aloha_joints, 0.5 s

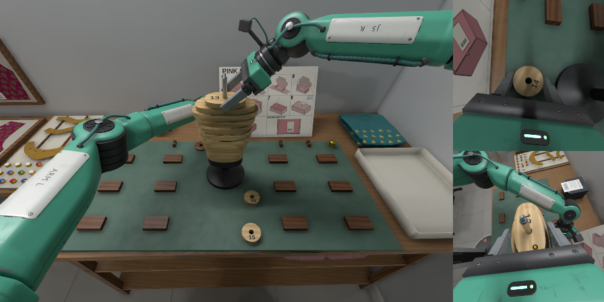R joints 117 31 -112 92 -34 47 -50, 621 2 1129, 1 72 -70, 100 0 1, 80. L joints 81 7 -102 40 130 -64 104, 756 -18 827, -11 -56 -82, -99 13 4, 63. Torso joints 602. Base. Head 0 44. Camera 139 0 1397, 72 0 -70, 0 -100 0
[1.417, 0.123, -1.781, 0.702, 2.269, -1.124, 1.807, 0.57, 2.042, 0.537, -1.949, 1.604, -0.598, 0.825, -0.868, 0.73, 0.602, 0.000, 0.000, 0.000, 0.003, 0.766]

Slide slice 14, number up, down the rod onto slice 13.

[1.484, 0.150, -1.801, 0.756, 2.296, -1.135, 1.861, 0.48, 2.111, 0.591, -1.948, 1.667, -0.607, 0.844, -0.824, 0.73, 0.603, 0.000, 0.000, 0.000, 0.006, 0.767]
